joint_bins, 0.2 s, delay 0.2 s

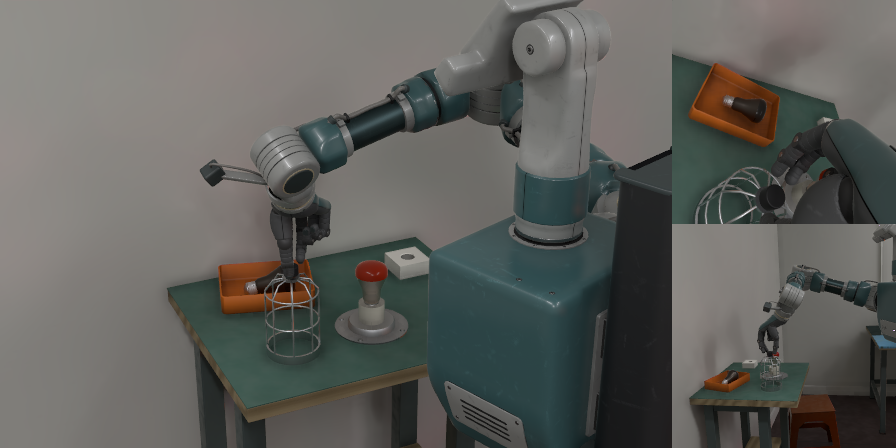R joints 110 25 -108 104 76 -100 126, 540 -64 149, 0 0 -100, 64 -77 0, 33, tips 15 23 124, 24 71 126, 6 71 125, -10 40 66, -21 39 60. Torso joints 534. Camera -570 863 862, 67 -61 -41, -68 -73 -1

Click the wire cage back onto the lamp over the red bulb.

128 128 128 128 128 128 128 86 128 128 128 128 128 128 128 128 128 128 128 128 128 128 128 128
